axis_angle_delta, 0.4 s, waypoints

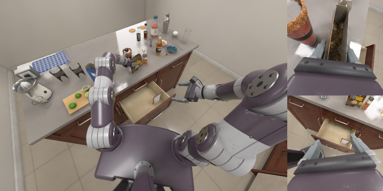R 361 -151 1151, 38 64 -67, 92 -30 25, 94. L 729 201 1013, 61 -42 -67, -56 -83 0, 58. Camera 11 9 1647, 51 7 -86, 13 -99 0

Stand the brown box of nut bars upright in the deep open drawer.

right position: 0.0 0.0 0.0; rotation: 0.08 -0.99 0.10 0.1
left position: 0.0 0.0 0.0; rotation: -0.03 -0.86 0.52 0.1; gripper: 3.6
